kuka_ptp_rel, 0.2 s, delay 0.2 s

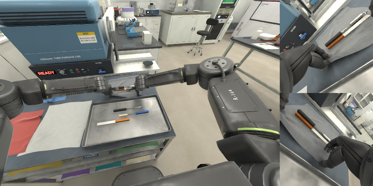R joints 96 27 -117 95 50 -56 88, 598 -86 22, 4 0 -100, 100 0 4, 36, tips 12 15 105, 18 64 105, 3 63 105, -11 64 102, -23 66 91. L joints 97 28 -118 91 55 -53 82, 611 100 24, 0 0 -100, -100 1 0, 0, tips 12 -41 102, 18 -49 106, 3 -47 106, -11 -40 102, -23 -42 92. Torso joints 616. Base. Camera 134 -15 507, 68 -13 -72, -19 -98 0

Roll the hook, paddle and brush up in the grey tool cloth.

R: PTP_REL {A1 -0.12, A2 0.08, A3 -0.04, A4 0.88, A5 -1.32, A6 -0.60, A7 1.19}
R: GRIP(36.2)
